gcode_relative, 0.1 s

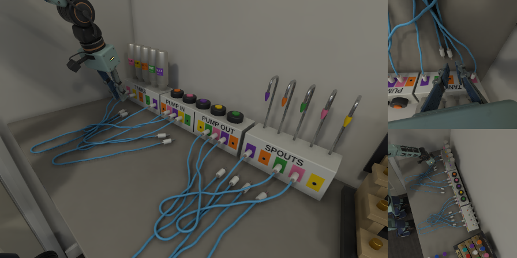R 545 229 947, 35 12 -93, -32 95 1, 19. Base. Camera 220 -419 1227, 65 56 -52, 68 -74 6

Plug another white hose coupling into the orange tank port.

G91 G1 X4.1 Y0.9 Z-9.0
